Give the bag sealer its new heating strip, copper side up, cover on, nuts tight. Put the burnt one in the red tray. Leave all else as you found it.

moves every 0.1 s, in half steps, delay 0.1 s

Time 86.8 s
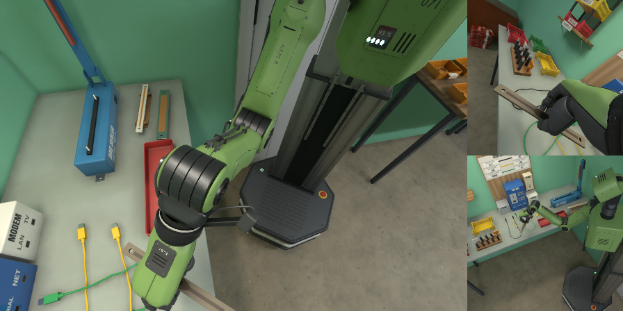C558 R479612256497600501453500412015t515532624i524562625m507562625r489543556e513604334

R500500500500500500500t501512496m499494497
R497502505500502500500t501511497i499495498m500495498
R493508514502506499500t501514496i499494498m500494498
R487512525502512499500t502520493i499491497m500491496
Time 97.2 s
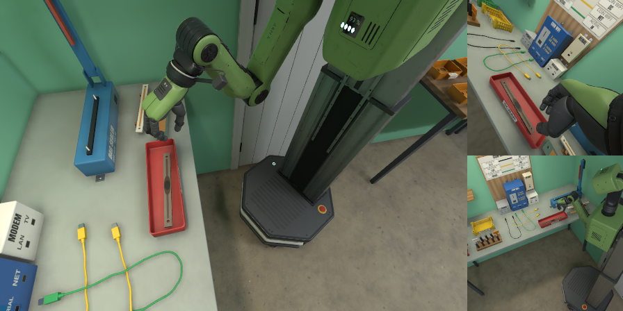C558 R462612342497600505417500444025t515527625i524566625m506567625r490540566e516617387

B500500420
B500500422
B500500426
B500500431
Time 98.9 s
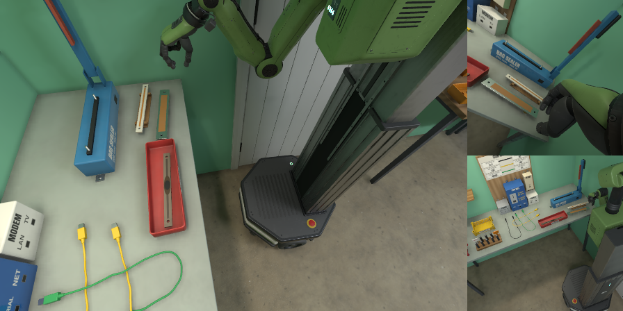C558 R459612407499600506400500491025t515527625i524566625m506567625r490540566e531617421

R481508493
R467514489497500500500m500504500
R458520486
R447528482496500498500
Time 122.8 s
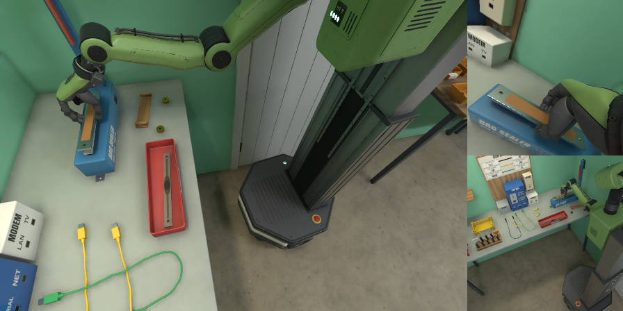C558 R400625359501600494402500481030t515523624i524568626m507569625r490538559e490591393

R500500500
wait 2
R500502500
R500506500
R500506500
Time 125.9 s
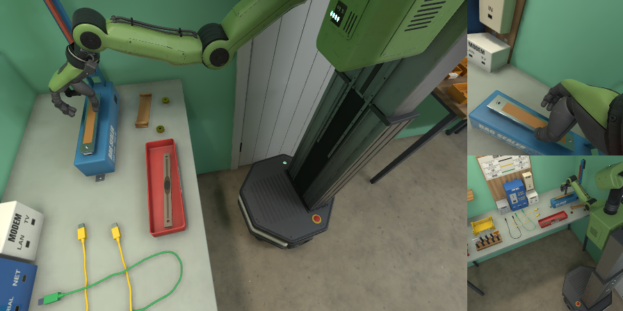C558 R399617359501600494402500481044t515517624i524576626m507576625r490540566e489589393

Rt500497501i499504501m499496498
Rt500488502i497514502m498482488
Rt500479501i494523500m499470469
Rt501476498i494523497m500473460
Rt500483497i494514496m501486467
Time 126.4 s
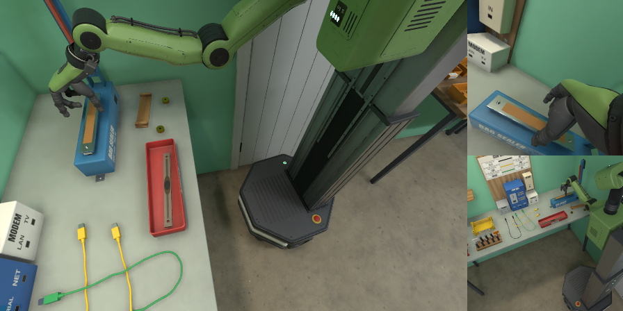C558 R399617359501600494402500481058t515500626i520596627m505550603r490540566e489589393

Rm501497483
Rm501499493
Rm500500495
Rt500504501i500496500m500501496
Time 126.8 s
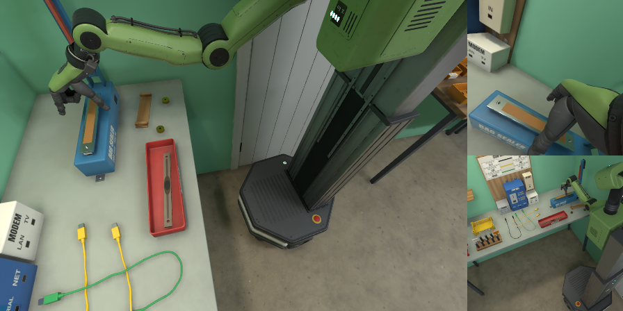C558 R399617359501600494402500481069t515488623i515602625m506543578r490540566e489589393

R508500501t500511501i500488500
R520502501502498499500t500514501i500490500
R535502504503494500500t500512500i500494499
R548502506504492502500t500511500i500492499
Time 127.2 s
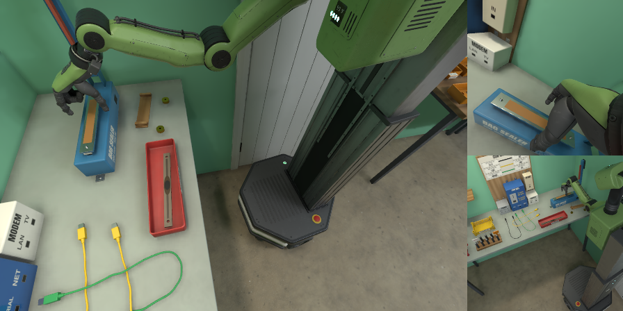C558 R402618359501600495402500480051t515501625i515590626m506544574r490540566e490591393

R563502511506490500500t500512500i500489500
R578502514507488502500t500512500i500489500
R591506516507486502500t500511500i500489500
R597516519506486500500t500508500i500495500
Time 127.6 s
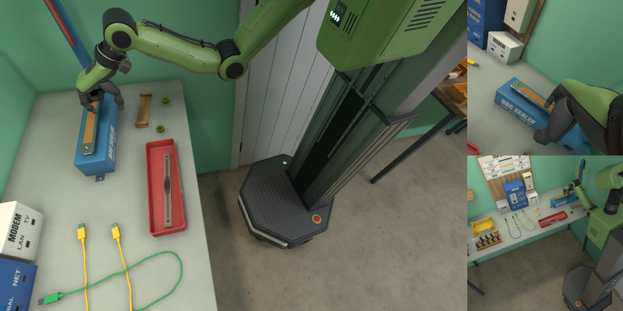C558 R417618362500600499404499472032t515514624i515578626m506544574r490540566e499601395

R594534519506490500500t500502500i500495500
R584554517503492500500t500502500
R566566514t501504499i501493499
R549568510t502520495i503479494m500500498r500501498
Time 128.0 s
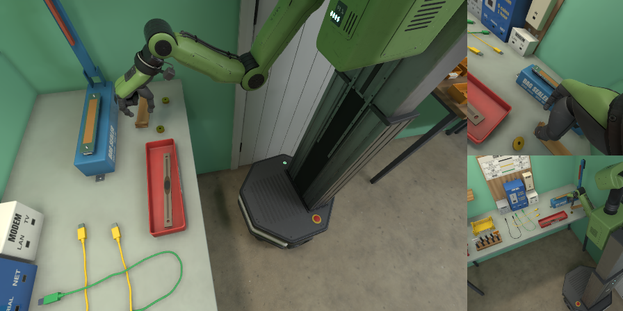C558 R436627366499600502406499465024t515520624i515573626m506544574r490540566e515613400

R535560507499498498500t500501500i499501500m500499500r500500501
R528548505m500500501r500500501
R517534504
R508524503
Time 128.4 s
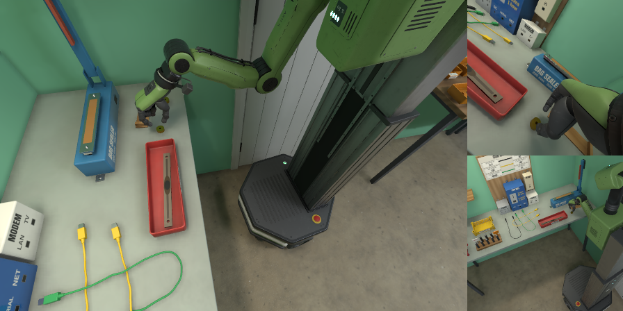C558 R443639368499600501407500464018t515524624i515570625m506544574r490540566e527618403

R503514500i500501500
hold
hold
hold
R500510500
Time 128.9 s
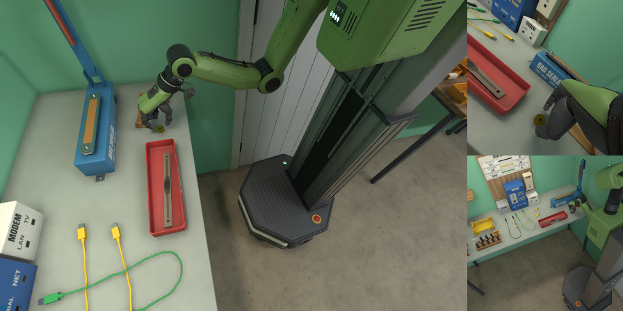C558 R444641368499600501407500464022t515521624i515572625m506544575r490540566e529619404

R500520500
R500522500
R500518500
R500512500
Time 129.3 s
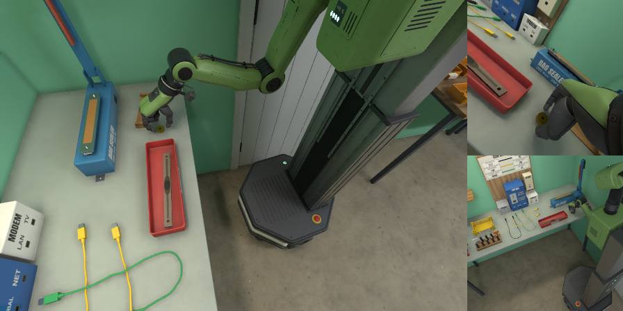C558 R444644368499600501407500464022t515521624i515572625m506544575r490540566e530619404

R500504500500500500500
hold
hold
Rt500504500i500496500
Rt500505500i500495500
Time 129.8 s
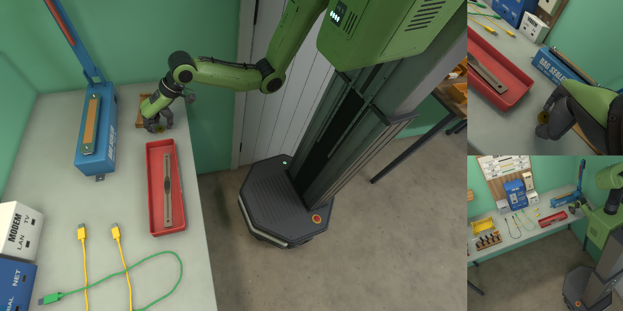C558 R444646368499600501407500464022t515521624i515572625m506544575r490540566e531619404

Rt500505500i500495500
Rt500504500i500495500
Rt500504500i500495500
Rt500504500i500495500
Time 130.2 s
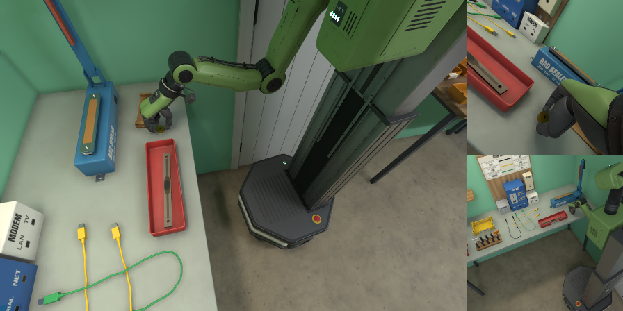C558 R444646368499600501407500464013t515527624i515567626m506544575r490540566e531619404

Rt500501500i500499500
Rt501504499i501494498m500500499r500500499
Rt501510497i502489496m500500497r500500497
Rt501514496i502486496
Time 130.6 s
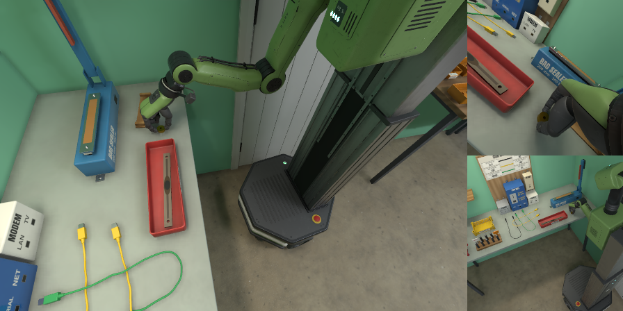C558 R444646368499600501407500464011t515528624i516564625m506544574r490540566e531619404

Rm500500497r500500497
Rt501514496m500500497r500500497
Rm500500497
Rm500500497r500500497
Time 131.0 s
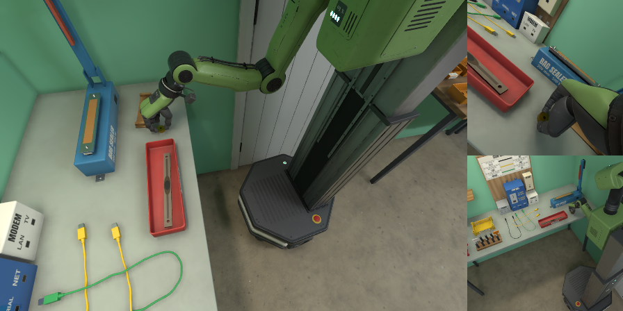C558 R444646368499600501407500464009t515529624i516563625m506544570r490540561e531619404

hold
R500498500i502487496m500500497r500501497
R499488498
R495476497m500500497r500501498
R485466489
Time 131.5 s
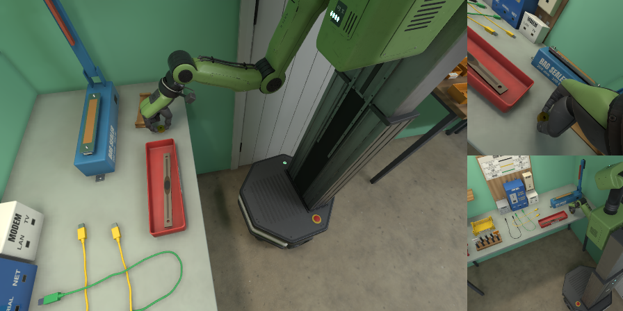C558 R444645368499600501407500464009t515529624i516563625m506544566r490541558e530619404

R479458482499500498500m500500497r500501499
R472446477499500498500
R468432472497498500500
R458426465497496500500t502513497m500501500r500501499
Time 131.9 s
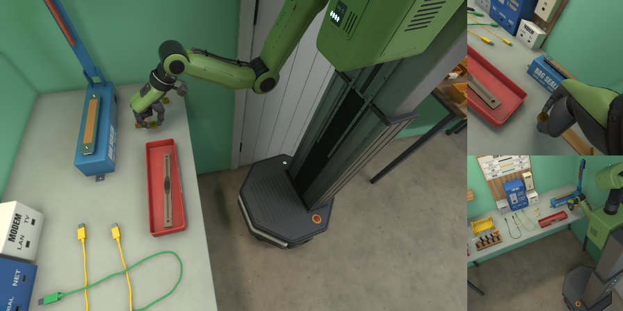C558 R439636365500600500407500464009t515530624i516563625m507544563r490542557e523616401

R448428455499496498500
R435446448499494498500
R426468440500492500500
R423486437501490502500
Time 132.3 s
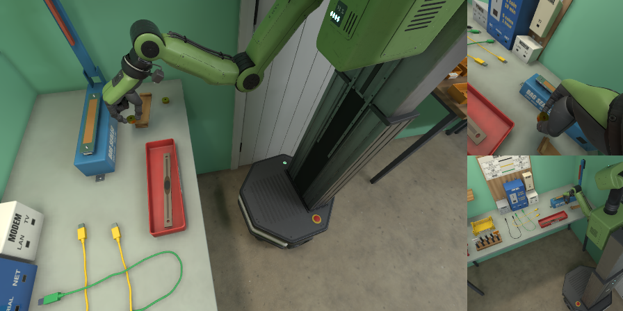C558 R428622356501600499408500461010t515529624i516563625m507545563r490543556e509607392

R426496437501490502500
R437500441501490504500
R448500447501490504500
R463500458503492503500
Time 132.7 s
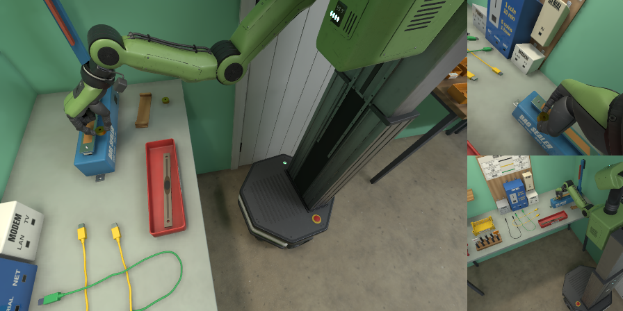C558 R413620342501600500411500454010t515529624i516563625m507545563r490543556e496594384

R474500467501494502500
R484506479500496503500
R491508487
R498508494
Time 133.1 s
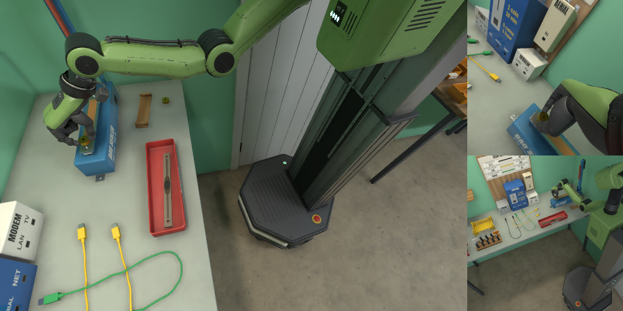C558 R406620335499600501414500449010t515529624i516563625m507545563r490543556e491585380

hold
hold
Rt503513496
R500500500
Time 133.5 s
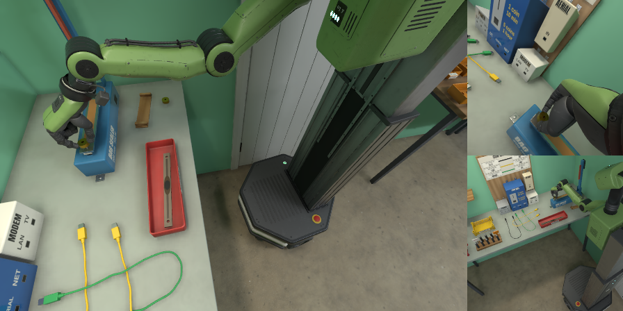C558 R406621334499600501414499449010t515529624i516563625m507545563r490543556e491585380

R497502500
hold
R497502500
hold
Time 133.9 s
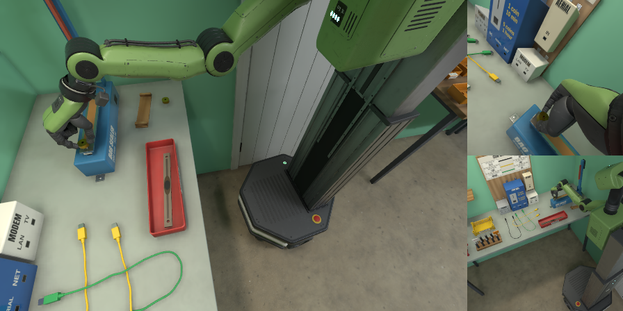C558 R406622334499600501414499449010t516530624i516563625m507545563r490543556e491585380

R500502500
R500504500
R500506500
R500506500
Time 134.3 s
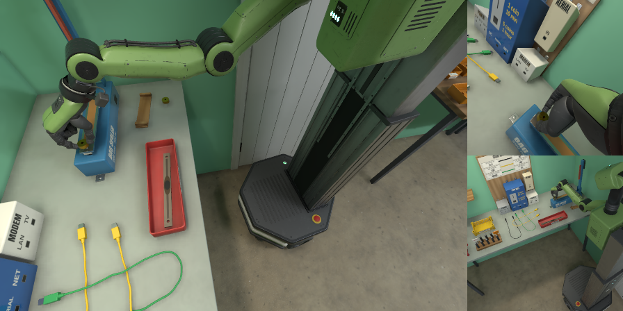C558 R405622334499600501414499449010t517530624i516563625m507545563r490543556e490585380

hold
R500502500t499514496
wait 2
R500498500
R500496500
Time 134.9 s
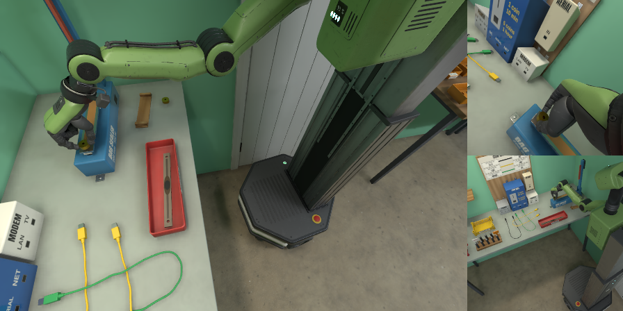C558 R406622334499600501414499449010t516529624i516563625m507545563r490543556e491585380

R499494498
R500492500
R500492500
hold
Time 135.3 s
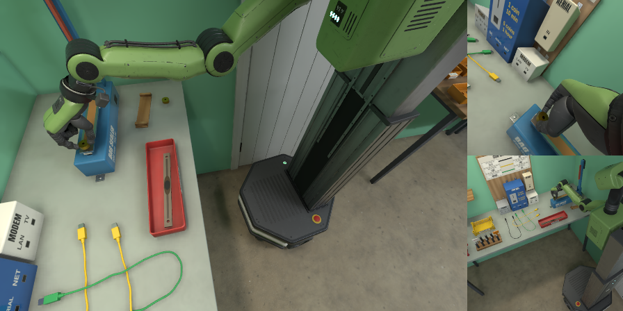C558 R406622334499600501414500449010t516529624i516563625m507545563r490543556e491585380

hold
R498492501
R498496501502500499500
hold
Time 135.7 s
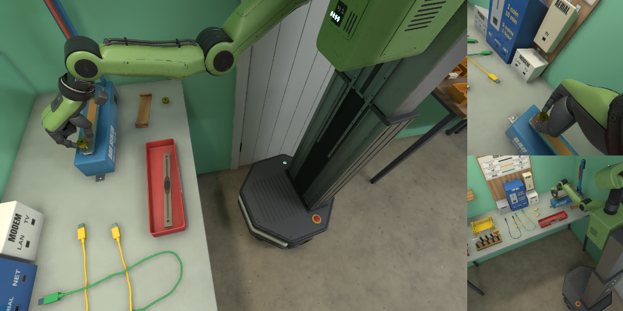C558 R405621334499600501414499449010t515529624i516563625m507545563r490543556e490584380

R500502500
R500504500
R500504500
R500504500
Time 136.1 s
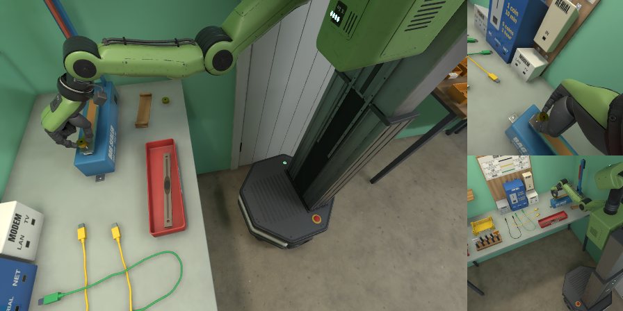C558 R405621334499600501414500449010t515529624i516563625m507545563r490543556e490584379

R500506500
hold
hold
R500498500
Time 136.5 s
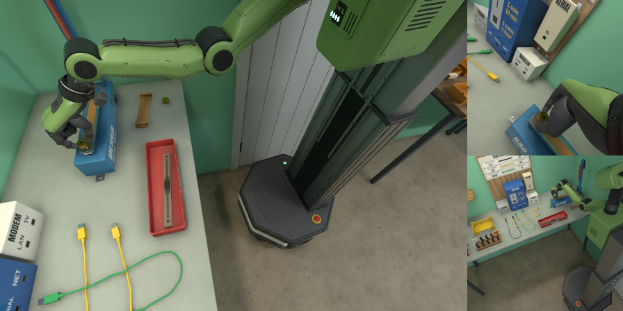C558 R405622334499600501414500449010t515529624i516563625m507545563r490543556e490584380

R500494500
R500492500
R502492499t502513496
hold
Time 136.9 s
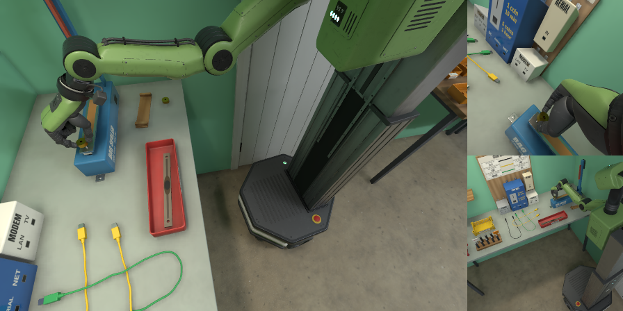C558 R405621334499600501414500449010t515529624i516563625m507545563r490543556e490584379

hold
R500500500
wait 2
R504500499
R507502496500498500500
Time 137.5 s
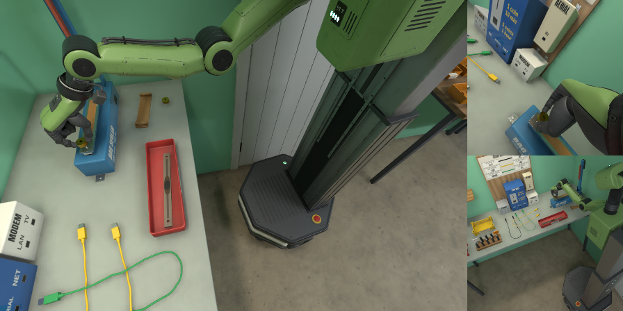C558 R405620334499600501414500449010t515529624i516563625m507545563r490543556e490584379

hold
R502498499
hold
hold
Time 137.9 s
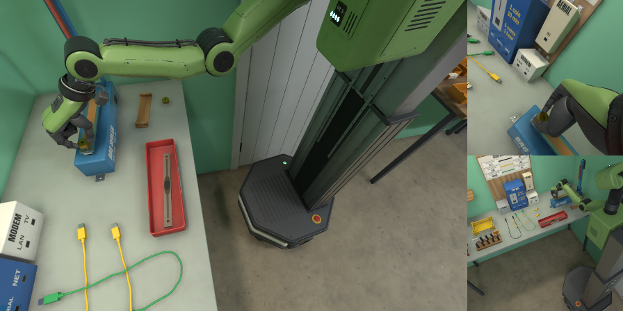C558 R406621334499600501415500448010t515529624i516563625m507545563r490543556e491584379

R500500500
hold
R500502500
hold
R500504500
R500504500
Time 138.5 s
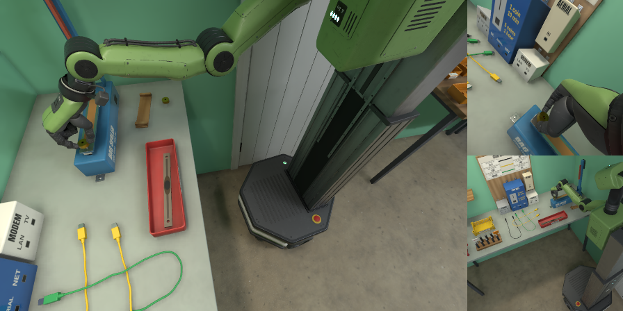C558 R406621334499600501414500448010t515529624i516563625m507545563r490543556e491584379

R500504500t503513496i501487496
R500504500
hold
hold
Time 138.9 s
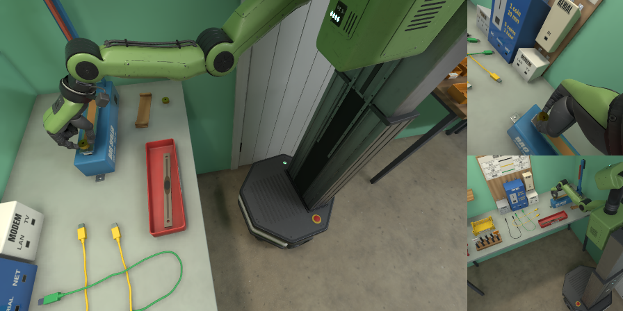C558 R406622334499600501414500448010t517529624i515563625m507545563r490543556e491585379

R500500500
R500496500
R500494500t500513497
R500492500
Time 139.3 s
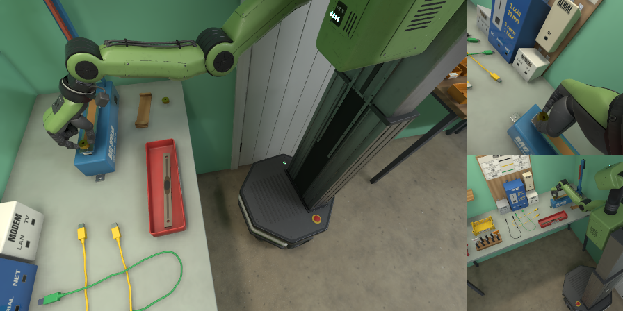C558 R406622334499600501414500448010t517529624i515563625m507545563r490543556e491585379

hold
hold
hold
hold
R497500500
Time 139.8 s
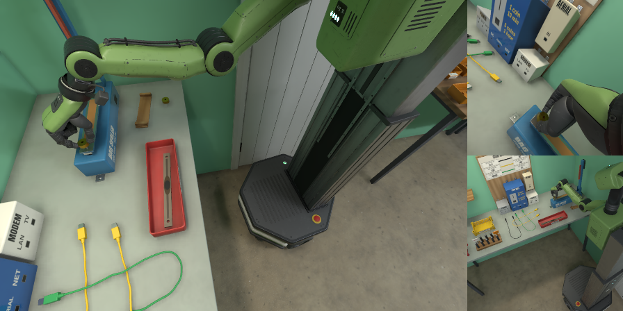C558 R406621334499600501414500448010t516529624i515563625m507545563r490543556e491584379

hold
R500502500
R501504502
R500506500
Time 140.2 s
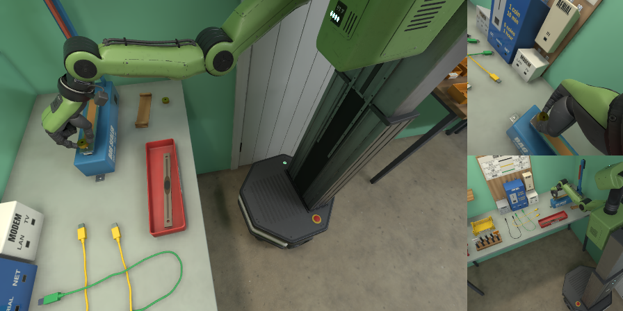C558 R406621334499600501414500448010t516529624i515563625m507545563r490543556e490584379

R500504500
R500504500
hold
hold
